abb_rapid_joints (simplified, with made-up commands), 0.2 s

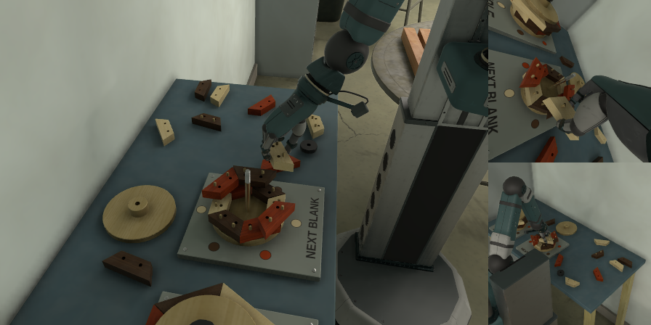R joints 67 30 127 -15 -17, 259 -448 137, -15 -11 -98, 60 -80 0, 17, tips 15 25 124, 14 69 125, 6 45 63. Torso joints 759. Base. Camera 849 -402 631, -73 -15 -66, -19 98 -1
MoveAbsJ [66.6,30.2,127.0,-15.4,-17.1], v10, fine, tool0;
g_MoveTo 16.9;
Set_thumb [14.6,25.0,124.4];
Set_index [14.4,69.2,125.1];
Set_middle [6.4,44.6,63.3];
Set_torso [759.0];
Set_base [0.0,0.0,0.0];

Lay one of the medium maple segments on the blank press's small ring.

MoveAbsJ [61.7,33.8,125.9,-18.3,-16.0], v300, fine, tool0;
g_MoveTo 2.0;
Set_thumb [17.9,51.6,116.3];
Set_index [18.6,44.2,117.1];
Set_middle [6.4,44.1,63.6];
Set_base [0.1,0.0,0.0];
